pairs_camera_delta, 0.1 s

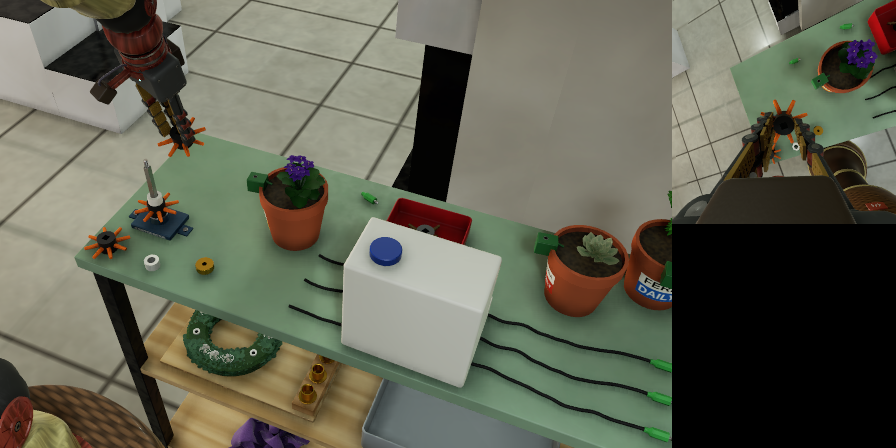R -262 -159 1088, 4 46 89, 74 58 -34, 32. Base. Camera 914, 1 -71 -70

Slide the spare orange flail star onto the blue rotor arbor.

position x=-36 y=-4 z=+19 rotation rx=-9.2 ry=-2.4 rz=+1.5 grip=-5 | base forward=+0 left=+0 turn_left=+0.0
